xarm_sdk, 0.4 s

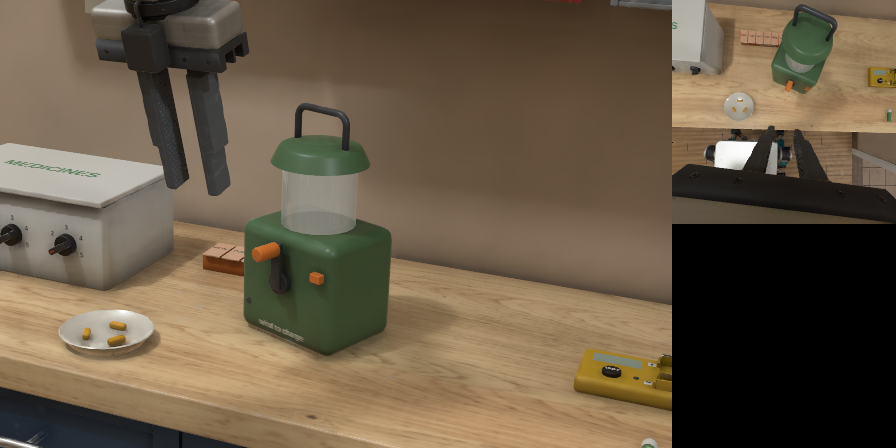R 381 -179 228, 25 -5 -97, -11 -99 3, 35. Camera -443 -626 497, 89 33 -32, 36 -93 4
arm.set_servo_cartesian([381.2, -179.4, 227.9, 178.3, -14.7, -5.8])
arm.set_gripper_position(234)

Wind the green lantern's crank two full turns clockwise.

arm.set_servo_cartesian([421.0, -173.7, 149.5, 178.5, -32.7, -13.8])
